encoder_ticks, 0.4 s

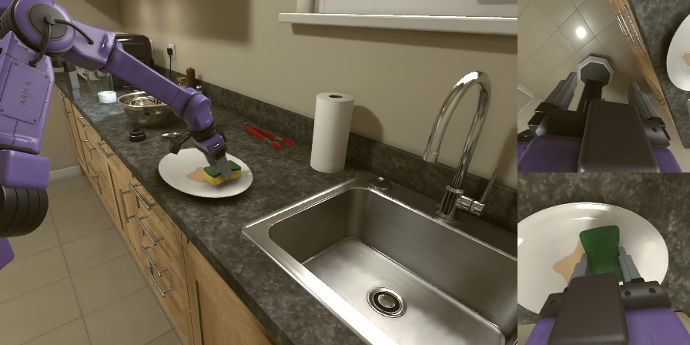R joints 147 -5 -32 103 33 -38 15, 522 -470 956, 25 -25 -93, -71 -71 0, 51. L joints 147 -9 44 58 20 -112 79, 494 -35 1158, 0 0 -100, 0 -100 0, 94. Torso joints 685. Camera -273 -684 1364, 88 12 -45, 14 -99 2
3720,1997,1686,3214,2421,1620,2217,51,3725,1949,2553,2713,2275,773,2942,94,685

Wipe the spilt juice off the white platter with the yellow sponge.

3679,1982,1708,3190,2430,1632,2244,49,3725,1950,2553,2713,2275,773,2941,94,685
